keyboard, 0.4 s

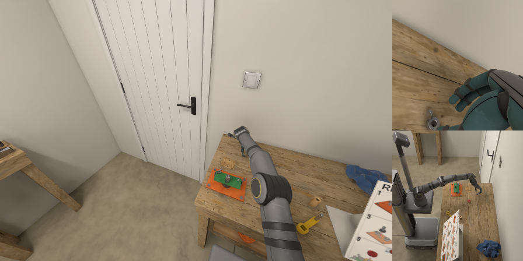R 309 593 583, 0 100 0, 84 0 54, 31, tips 12 17 105, 20 61 105, 5 60 105. Base. Camera 644, 0 60 80, 100 0 0

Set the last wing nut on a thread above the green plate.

> d1 f30 s1 x8 thumb 0 5 1 index 0 -4 1 middle 0 -4 0
